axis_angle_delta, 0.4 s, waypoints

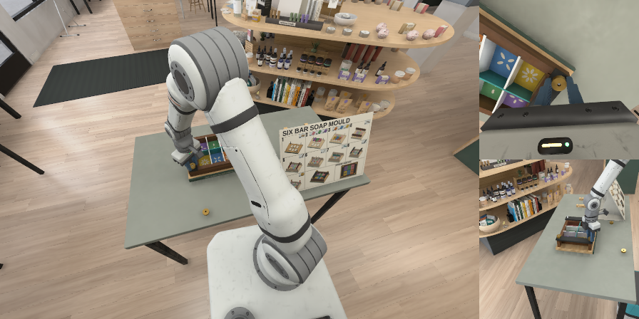R 477 261 917, 0 0 -100, -70 71 0, 27. Base. Camera -4 137 1563, 59 -11 -80, -18 -98 0

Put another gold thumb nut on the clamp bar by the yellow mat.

position: 0.0 0.0 -0.2; rotation: 0.00 0.00 1.00 38.2; gripper: 4.2
base: 0.0 0.0 0.0
